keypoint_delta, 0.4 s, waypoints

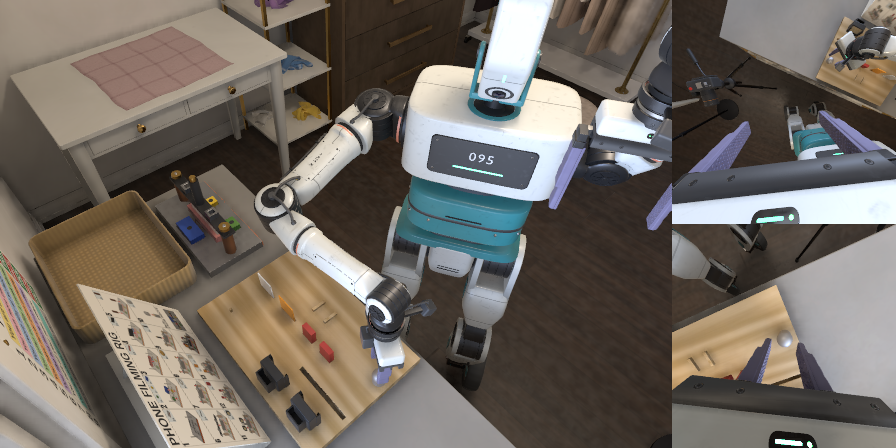R 85 961 448, 0 100 0, 17 0 -99, 47. L 398 516 490, 0 100 0, -95 0 32, 128. Base. Camera 1052, -1 75 67, 100 1 0

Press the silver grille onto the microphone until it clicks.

R497501499500501499500500499 L500500500 B500500500
